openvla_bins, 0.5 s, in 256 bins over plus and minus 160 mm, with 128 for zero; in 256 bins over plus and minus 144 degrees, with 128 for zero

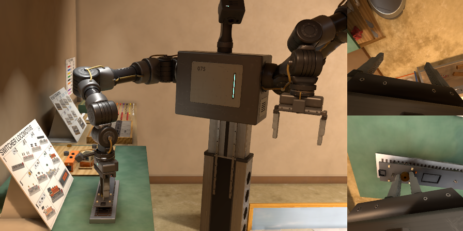R -242 270 1255, -4 98 21, -46 -20 87, 22. L 350 61 1015, -4 98 21, 89 13 -44, 110. Base. Camera 605, 4 -98 -21

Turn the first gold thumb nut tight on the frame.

128 128 128 126 182 140 34 128 128 128 128 128 128 255 128 128 128
